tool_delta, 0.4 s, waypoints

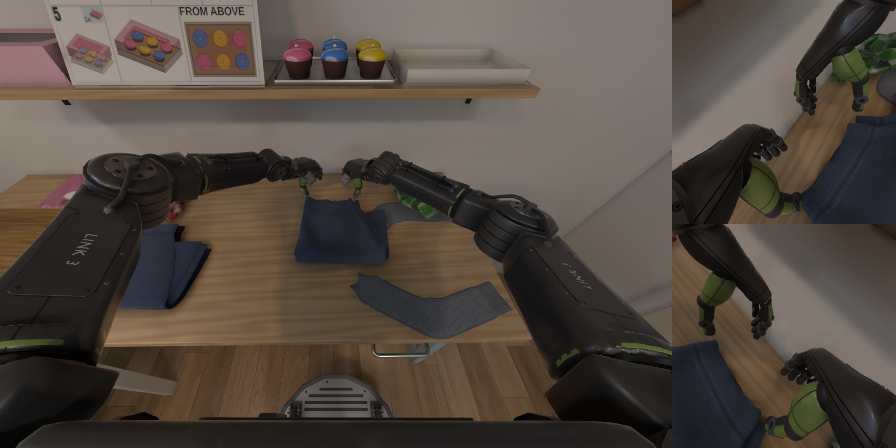R 52 493 604, -9 97 23, -38 -25 89, 62, tips 15 8 125, 21 86 125, 4 86 125, -13 86 121, -27 88 109. L -81 494 610, 12 97 22, -46 25 -85, 63, tips 15 -8 124, 21 -86 125, 4 -86 125, -13 -86 122, -28 -88 109. Base. Head 0 49. Camera 1427, 0 75 66, 100 0 0

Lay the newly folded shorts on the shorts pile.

R529374411487494518511t500494500i500505500m500505500r500505500l500503499 L564618412513492479510t500506500i500495500m500495500r500495500l500496499 B500500500
